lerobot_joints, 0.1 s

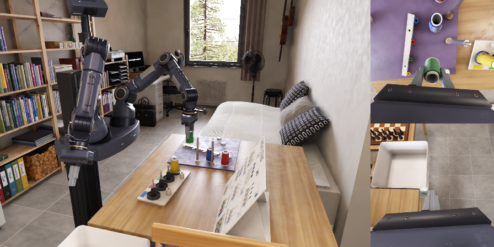R joints -11 27 -76 131 5 -5 26, 227 -543 955, 6 -53 -85, -99 -10 0, 0. L joints -3 51 23 86 -43 61 36, 515 63 955, 0 0 -100, -18 -98 0, 39. Torso joints 575. Base. Camera 865 -1249 1465, -26 91 -31, 96 28 0
{"right_j1.pos": -11.1, "right_j2.pos": 26.5, "right_j3.pos": -75.9, "right_j4.pos": 131.1, "right_j5.pos": 5.3, "right_j6.pos": -5.0, "right_j7.pos": 25.9, "right_grip.pos": 0, "left_j1.pos": -3.2, "left_j2.pos": 51.4, "left_j3.pos": 23.4, "left_j4.pos": 85.7, "left_j5.pos": -43.3, "left_j6.pos": 61.4, "left_j7.pos": 36.1, "left_grip.pos": 35, "t1.pos": 575.4, "forward.pos": 0.0, "left.pos": 0.0, "turn_left.pos": 0.0}

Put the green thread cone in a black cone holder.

{"right_j1.pos": -10.8, "right_j2.pos": 26.6, "right_j3.pos": -75.7, "right_j4.pos": 131.1, "right_j5.pos": 5.3, "right_j6.pos": -5.1, "right_j7.pos": 25.9, "right_grip.pos": 0, "left_j1.pos": -9.5, "left_j2.pos": 54.5, "left_j3.pos": 24.0, "left_j4.pos": 82.2, "left_j5.pos": -42.9, "left_j6.pos": 63.3, "left_j7.pos": 41.1, "left_grip.pos": 24, "t1.pos": 575.8, "forward.pos": 0.0, "left.pos": 0.1, "turn_left.pos": 0.0}
